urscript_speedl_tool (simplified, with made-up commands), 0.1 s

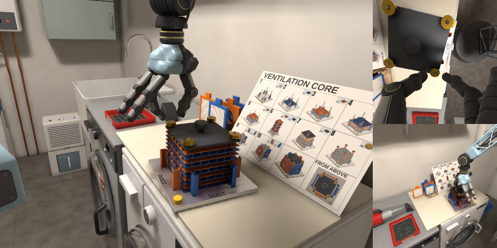R -34 206 633, 0 100 0, -85 0 -52, 34, tips 0 -30 176, 30 124 157, 0 28 178, -30 125 157. Base. Camera 402, 1 36 93, 100 -3 0

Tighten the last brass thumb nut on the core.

speedl(in_tool([-0.001, 0.001, 0.070, 0.00, 0.00, 0.00]), a=5)
rq_move(198)
set_thumb([0.000, 0.000, 0.000])
set_index([0.000, 0.000, 0.000])
set_middle([0.000, 0.000, 0.000])
set_ring([0.000, 0.000, 0.000])
set_base([0.000, 0.000, 0.00])
